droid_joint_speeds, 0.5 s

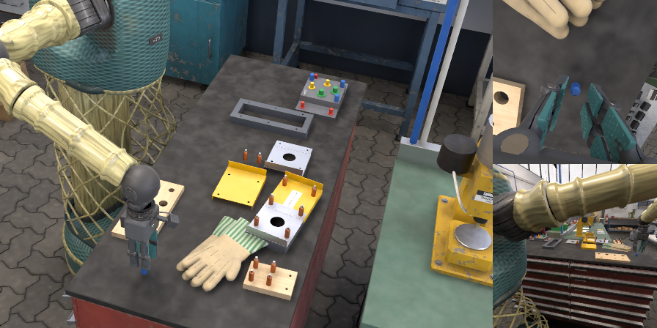R joints 125 62 35 84 -71 -70 -9, 753 -626 58, 0 0 -100, 33 -94 0, 30. Torso joints 714. Base. Camera 1540 -1368 1214, -44 65 -62, 79 61 7

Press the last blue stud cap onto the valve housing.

[-0.03, -0.01, -0.01, 0.00, 0.00, 0.04, 0.00, 0.73, 0.000, 0.000, 0.000, 0.000]
